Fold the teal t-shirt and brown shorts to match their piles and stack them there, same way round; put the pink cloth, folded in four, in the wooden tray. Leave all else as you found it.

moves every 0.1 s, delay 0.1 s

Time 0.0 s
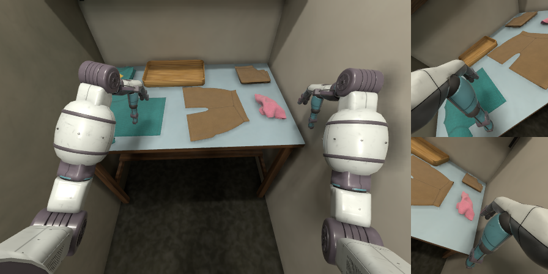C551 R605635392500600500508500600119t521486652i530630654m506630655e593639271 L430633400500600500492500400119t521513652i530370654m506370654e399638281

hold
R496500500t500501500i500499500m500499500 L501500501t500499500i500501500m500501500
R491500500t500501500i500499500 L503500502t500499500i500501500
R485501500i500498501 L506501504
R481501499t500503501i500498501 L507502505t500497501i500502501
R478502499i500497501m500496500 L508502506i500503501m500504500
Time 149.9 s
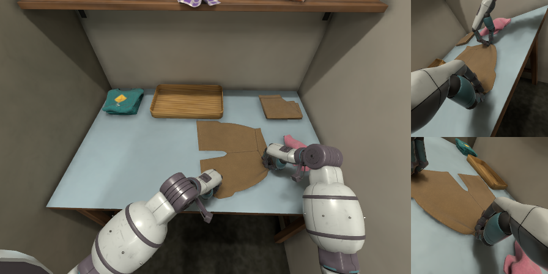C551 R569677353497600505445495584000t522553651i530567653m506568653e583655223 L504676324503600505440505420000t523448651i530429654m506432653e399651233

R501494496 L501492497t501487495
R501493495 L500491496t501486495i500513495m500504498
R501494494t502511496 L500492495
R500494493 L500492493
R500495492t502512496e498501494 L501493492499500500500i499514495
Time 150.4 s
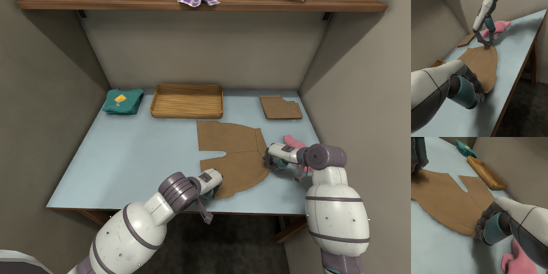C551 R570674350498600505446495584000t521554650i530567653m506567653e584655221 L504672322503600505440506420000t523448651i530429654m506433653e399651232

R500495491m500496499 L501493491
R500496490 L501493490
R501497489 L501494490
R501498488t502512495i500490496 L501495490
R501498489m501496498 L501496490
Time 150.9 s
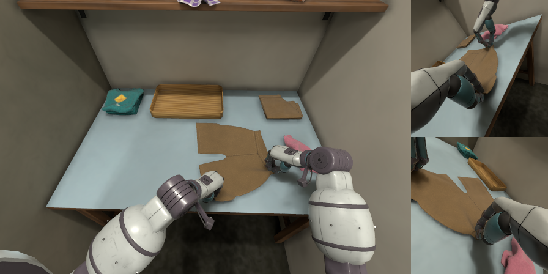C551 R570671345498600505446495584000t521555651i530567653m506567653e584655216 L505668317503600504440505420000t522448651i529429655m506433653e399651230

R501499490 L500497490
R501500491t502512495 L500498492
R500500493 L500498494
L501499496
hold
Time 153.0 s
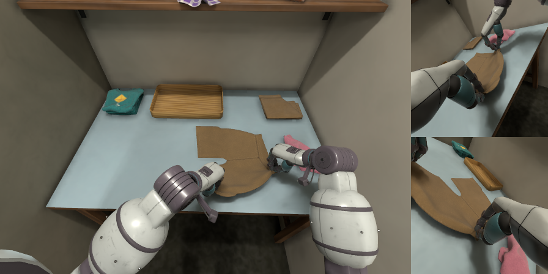C551 R570665345498600504451496587000t521555650i531566653m506567653e582656219 L504654320503600504445505416000t523448651i530429655m506434653e406653238

R499493507499505500500 L499485512500495500500
R499492507499506499500 L499484514501494500500
R499491508499507499500 L499484516501493500500
R499491510499507499500 L499484517500493500500
R499492510499508500500 L498484519500493500500
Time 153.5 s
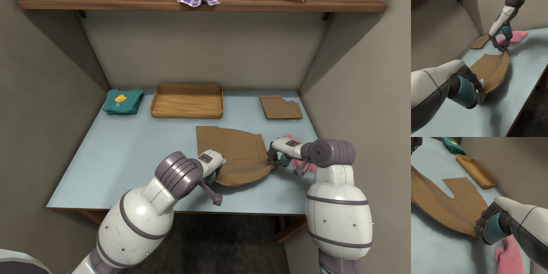C551 R569662348499600502460497592000t521555650i531566653m506567653e580656224 L504647327503600505454506412000t523448651i530429655m506434653e412655243

R499492511499508500500 L498485521501492500500
R499492512499508499500 L498486522501492500500
R499493512499508499500e496500514 L498488522501491500500
R498494513499508499500e503498513 L498489524501490501500
R499495514499509499500e509496514 L498491525500490501500
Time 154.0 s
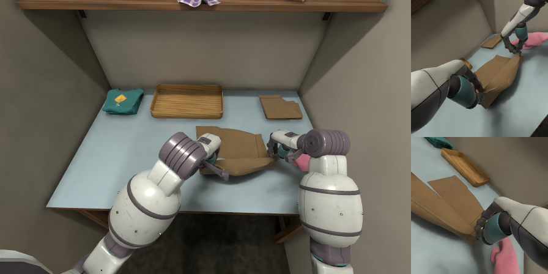C551 R569657355500600500475500597000t521555650i531566653m506567653e577656233 L503639339503600506469507405000t523448651i530429654m506434653e423655254

R499495515499509499500e504497516 L498491527500490500500e513496524
R499497515498509500500e497498517 L498493528500489500500e501491531
R498496516498509500500e502496517 L497493530501488501500e499490533
R498496516499509500500e511494517 L497495531501489501500e506492526
R499499515499509499500e506496516 L498498529500489500500e504492526
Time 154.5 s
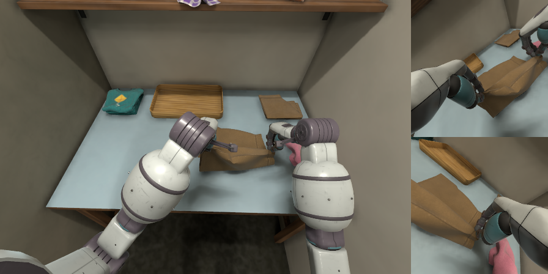C551 R568655363500600496492504600000t521555650i531566653m506567653e580654242 L502635354500600507489507401000t523448651i530429654m506434653e427652269

R500500515498508500500e496498518 L499499528499489500500e498488529
R498500516498508500500 L497500530499490500500e502489526
R498501517498507500500 L496503531498490500500e505490522
R498504516497507500500e502495517 L497507530497490499500e498488525
R499503516498507500500e513492517 L498506529498490500500e499488523
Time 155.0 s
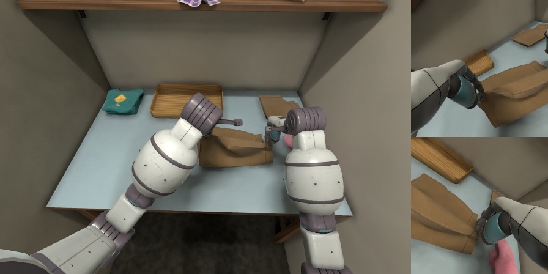C551 R567656371499600492506508599000t521555650i531566653m506567653e578652251 L501636370500600503508503400000t523448651i530429654m506434653e428645283

R500504515498507500500e508493515 L498508528498491500500e506491517
R499505514498507500500 L499509526498491499500e504491517
R499504513498506500500 L498509525498491499500e498488520
R498506513498506500500e498496512 L496511524497492499500e501490517
R498507513498505501500e503495512 L497512524497492499500e507493512
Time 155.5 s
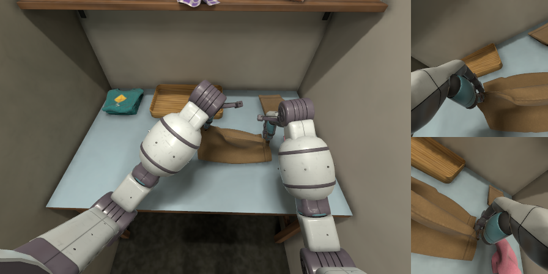C551 R567658378498599487519513597000t521555650i531566653m506567653e579650259 L499640384500600498525498403000t523448651i530429654m506434653e430640293

R499508512498505501500e506494511 L498514522496493499500e503492513
R500509510498505501500e505495510 L498516521496493499500e497489515
R500508510499504500500e501496509 L497516519497493498500e498491512
R499509509498504500500e496498508 L498516517497493498500e498491511
R499508507498504500500 L498516514497494499500e496491511
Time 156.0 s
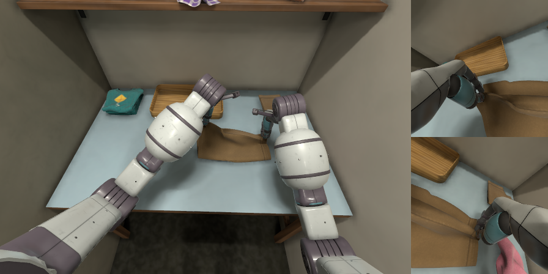C551 R566663384496599483527517595000t521555650i531566653m506567653e579647264 L498649395504600491537490408000t523448651i530430654m506434653e430635300

R500506507499504501500 L498513513498495499500e498493509
R500507506499503501500 L499513510498496498500e503497503
R500507504499502500500 L500512508498497498500e505499502
R500505504499502500500e503497504 L500510508499497499500e501497504
R500507503e508497504 L499512507499497499500e498496505
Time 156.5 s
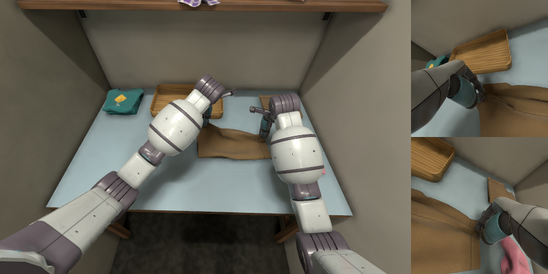C551 R566666388494598481532520593000t521555650i531566653m506567653e578646267 L498656401507599486544485412000t523448651i530430654m506434653e431632304

R500506504499501501500e510496504 L498511507498497499500e496495505
R500505504499501501500e509496504 L499510506498498499500e497495505
R501505503499502500500e505497503 L500509505499498499500e499497503
R500505502 L499509504499498499500
R499504501500501501500 L499508503499498499500
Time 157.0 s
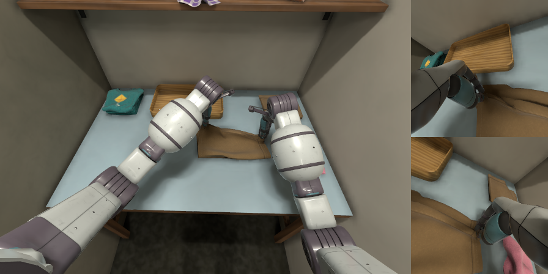C551 R566669389493597479535523591000t521555650i531566653m506567653e581645269 L498662404509598484548482414000t523448651i530430654m506434653e431630306

R500504501499502501500 L499507502499498499500
R500504501 L500506501
R500502501 L500505502499499500500
L500504501
hold
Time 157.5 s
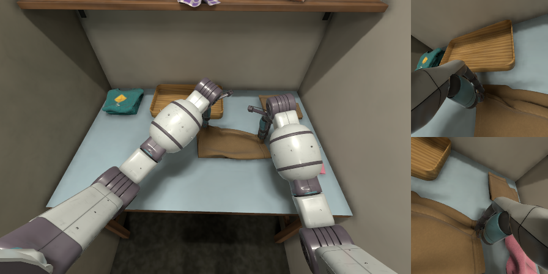C551 R566671390491597478536524590000t521555650i531566653m506567653e581645269 L498665405510598482550479416000t523448651i530430654m506434653e432631306

R500500500
hold
R500501500
L500503501
R500502501 L499506502501499500500
R500504502501500500500 L499509502
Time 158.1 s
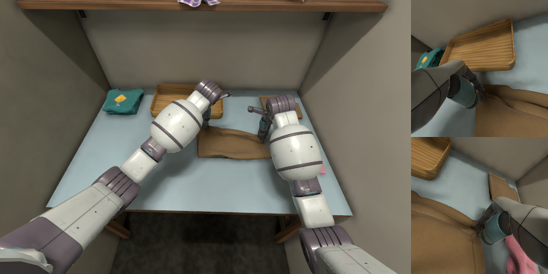C551 R566671390491597478536524590000t521555650i531566653m506567653e581645269 L498666406510598482550479416000t523448651i530430654m506434653e432631306

R500505502502500499500 L499510503501498501500
R500505502 L498511503502498501500
R499504502 L498510503
R499503502501500500500 L499509503501499500500
R499503502 L499507503501499501500
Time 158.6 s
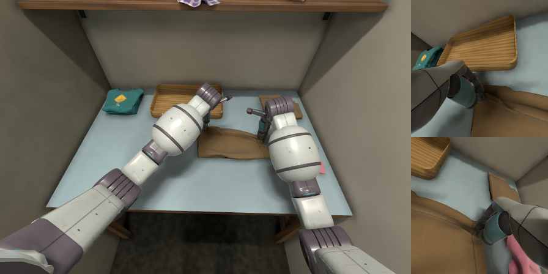C551 R566673391492598480536522591000t521555650i531566653m506567653e580645269 L497671407510598484552482417000t523448651i530430654m506434653e433632305

R501502501501500500500t502510496i499492496m500497498 Lt501488495i499512495m500501499
R501501501t501499500i499499499m500501500 L499501501t500499500i500505499m500497501
R501500502t500487503i500507501m500507501 L499499502t499510502i500496500m500491502
R500500502t500489503i499504501m500504501 L499500502t499508502i500498500m500494501
R501499502t501487502i500507501m500507501 L499500502t499512502i500494500m500493501
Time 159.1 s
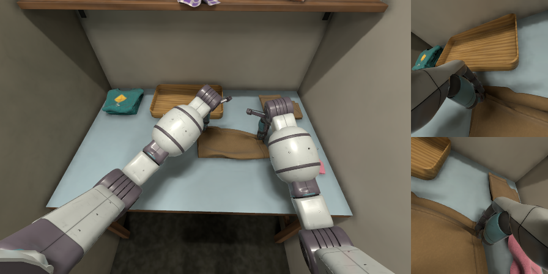C551 R566674392492598481536521591000t521550652i530570654m506571654e580645269 L496673408509599485553483417003t522452652i530429654m506429654e433632305

R501499502t500495501i500502501m500502501 L499500502t500504501i500498500m500499500
R501500502t500494500i500505500m500505500 L499499502t500505500i500496500m500496500
R500500502t500499500i500502500m500501500 L499500502t500501500i500499500m500499500
R501500502t500496500i500505500m500504500 L499500502t500504500i500496500m500496500
R501499502t500494500i500506500m500505500 L499500502t500505500i500495500m500495500
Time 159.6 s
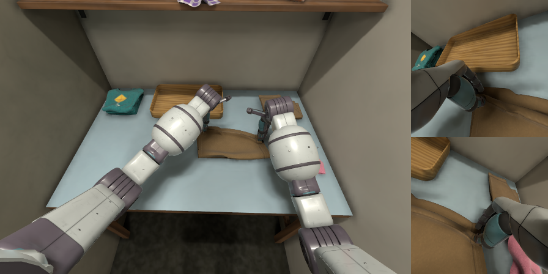C551 R566674393492598481536521591015t521540653i530576654m506576654e580645270 L496673409509599485553483417016t521460653i530424654m506424654e433632305

L499499501
hold
hold
hold
R499500499502500499500 L501501499502500501500
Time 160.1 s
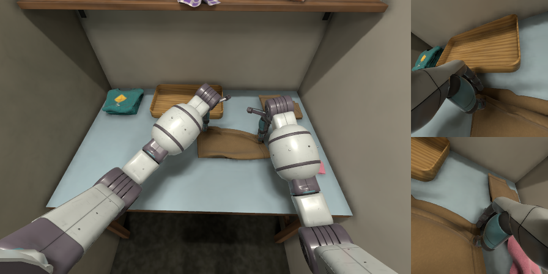C551 R567674393492598481536521591026t521535653i530581654m506581654e580644270 L495672409509599485553483417025t521465653i530419654m506419654e433631305

R499500498504499498500t500501500 L501501498503501502500t500499500i500501500m500501500
R499500497505498498500 L502500497504501502500
R499499498506498498500i500499500m500499500 L502499498506501503500
R499500498507498498500i500501500 L502501498507501504500t500497500
R499501497507498498500t501504499i500498499 L501502498507501505500t500499500i500501500m500501500
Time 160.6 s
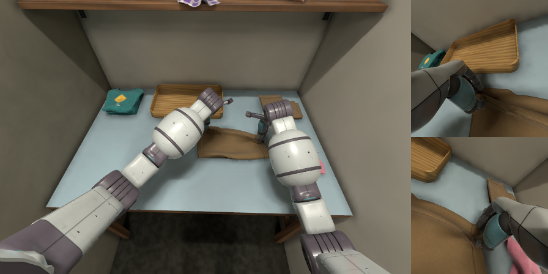C551 R566674393496599490534510593024t521536653i530581654m506580654e581647264 L496673409504600494553493415023t521464653i530420654m506420654e432633303

R499500497508498497500t501508498i500495499m500497499 L501501498507502505500t500498500
R498499498509498497500t501512497i500492498m500496498 L502501497508502505500t500494498i500504499m500502499e492501496
R498501497510497497500t501513496i500492498m500495498 L502501498509503505500t500499500i500502500m500502500
R499500498511497497500t500507498i500496499m500497499 L501501500509503505500t500496499m500501500
R500501500510496497500t499490503i500506502m500503502 L498503504509504505500t501489497i500506498m500503499
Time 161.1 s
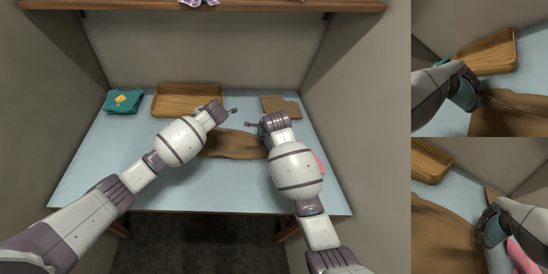C551 R566674392502600507530493595003t523550649i530572652m506575652e583650255 L496673409495599510549511413017t521460653i530423654m506422654e428634301

R500501505510494497500t499492503i500505502m500502501 L496503509509506505500t502485496i500509497m500505498
R500502511510493498500t499489503i500505502m500502501 L491502517508507504500t500504502i500499501m500500501
R501503517509494498500i500501501 L488501522506509502500t499508502i500495502m500498501
R503503524506495499500 L489499519503511501500t499503501i500498501m500500501
R503501529504496499500t500498501 L493496512501512500500t499505501i500499501m500500501
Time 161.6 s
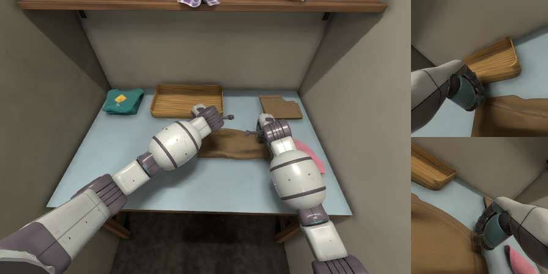C551 R567674400505597523519477595020t521538653i530578655m506578654e587649253 L492673418491597523534524409014t522457652i530424654m506423654e421632302

R503498526 L496487506500512499500e477490504
R501494519499499500500i500501500m500501501 L498479501498513499500i500497500m500498500
R500482512496499501500 L499476498497513499500i500499500
R499473506494499502500t500499500m500502501 L500478496497512499500m500499500
R500473501495500501500t500499500m500501500e507491517 L501482494497511499500t500502500i500499500m500499500
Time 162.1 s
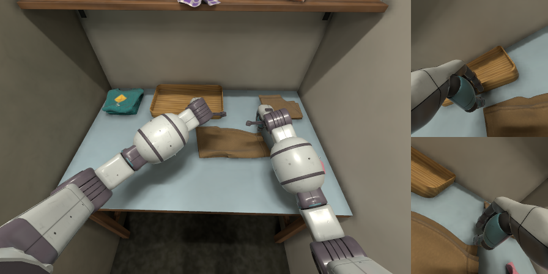C551 R567669409504598521517479596022t521537654i530579655m506579655e587646262 L492665418496598522515522404018t521461653i530423654m506422654e412628303

R501479497496501501500 L501485490497511499500i500499500
R501484492497501501500i500501500 L502487486497510499500i500498500m500499500
R501483488497501501500m500501500 L502487483498509499500
R501486484497501500500 L503489480498509500500t501502500i500498500m500498500
R501489481497501500500t500499500 L503492477498509500500m500499500e483494496
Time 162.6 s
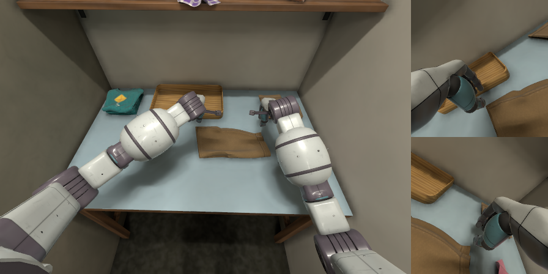C551 R567658404503599514519486597024t521536654i530580655m506580655e590643265 L493657410500598518495518402021t521463653i530421655m506421655e401624302

R502491479 L504492477498508499500m500498500
R503492478498501500500 L503493478498507499500t500501500i500499500
R503496478497501500500 L504496478498506500500
R502496480i500501500m500501500 L503496480498506500500t500501500i500499500m500499500
R502498482498501501500 L503497483498505500500
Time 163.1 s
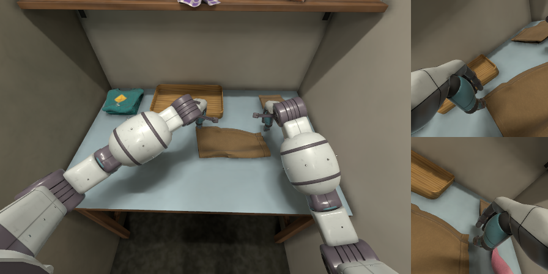C551 R568655393503599511520489597025t521535654i530580655m506580655e592645260 L495654399502599516484516403025t521464653i530420655m506419655e395623300

R502499484 L502498486498504500500
R501499491 L502499492
R500500497
hold
hold
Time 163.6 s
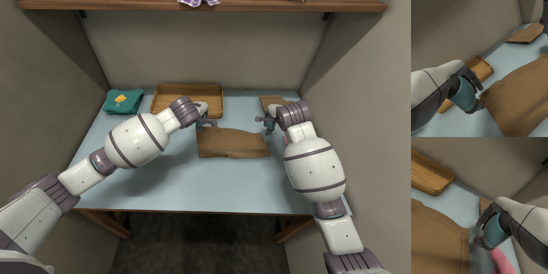C551 R569654388502600509521490597026t521535654i530581655m506581655e594646255 L495653394503599514479514403026t521465653i530419655m506419655e393623298

L500500500
hold
R500500497499499500500
R501502490498496500500
R503503480498492500500e511501483
R504504469497488501500e514502474
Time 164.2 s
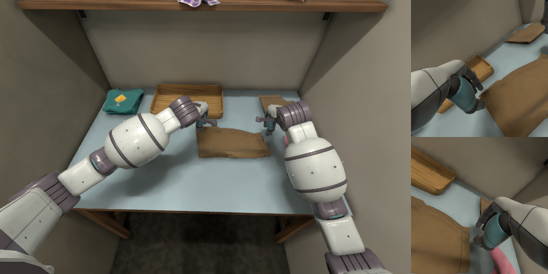C551 R569655385502600507517492598026t521535654i530581655m506581655e596646252 L495653394503599513479514403026t521465653i530419655m506419655e393623298

R503502460497484501500e517501467
R503499453497480501500e520499463
R502497449497478501500e522497460
R500495446498477501500e523495459
R497491447499476501500e522493460
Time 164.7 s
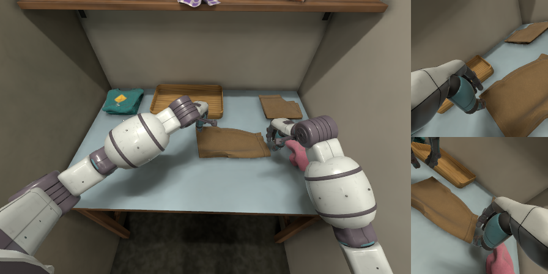C551 R570655365499600504488496599026t521535654i530581655m506581655e604646236 L495653394503599513479514403026t521465653i530419655m506419655e393623298

R496489450499477501500e521491464
R495488456500480500500e518490470
R495490463500483500500e515492475
R495492473500487501500e511494483
R497495485500492501500e507496491
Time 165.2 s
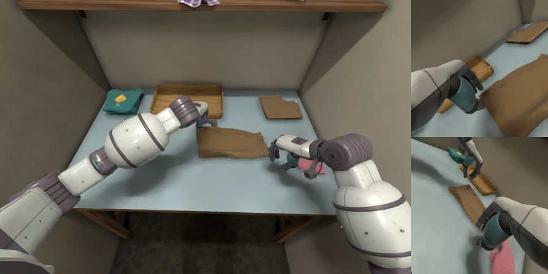C551 R567649338498600505449495586026t521535654i530581655m506581655e615641216 L495653394503599513479514403026t521465653i530419655m506419655e393623298

R499498495
hold
hold
L502500499500502500500
L505500499500504500500t500501500i500499500m500499500
